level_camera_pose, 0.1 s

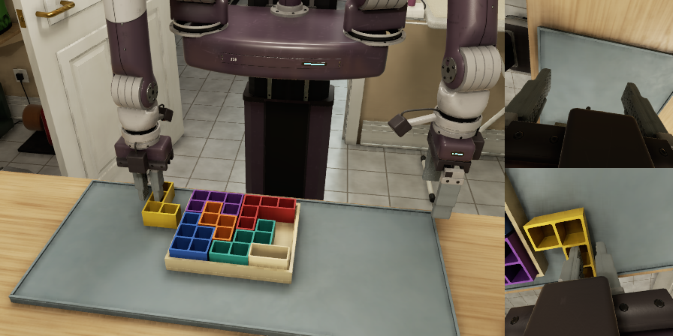R -204 594 770, 0 100 0, -99 0 16, 20. L 308 511 660, -1 100 0, -15 0 -99, 94. Base. Camera 650, 0 57 82, 100 1 0
R449649443500600500401500516020 L577628415499600500485500401094 B500500500

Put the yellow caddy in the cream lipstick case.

R449650443500600500401500516020
